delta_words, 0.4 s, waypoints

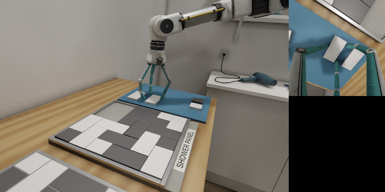R 58 271 723, 0 100 0, -91 0 41, 76, tips 0 -44 199, 39 23 200, -39 22 200. Base. Camera 303, 3 36 93, 100 -8 0

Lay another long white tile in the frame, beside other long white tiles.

R down 11 open 1t500500500i500500500m500500500
